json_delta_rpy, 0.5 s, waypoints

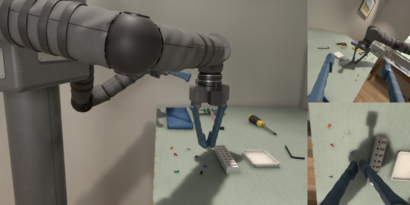R 494 91 52, 0 0 -100, 84 55 0, 5. L 334 354 223, 65 -76 -7, -70 -63 35, 124. Camera 565 -651 314, -28 94 -20, 96 29 0

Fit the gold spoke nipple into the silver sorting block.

{"right": {"position": {"x": 40.1, "y": 37.3, "z": -9.9}, "rotation": {"roll": 0.2, "pitch": -0.3, "yaw": 0.0}, "grip": 0.05}, "left": {"position": {"x": -0.1, "y": 0.1, "z": 0.0}}}
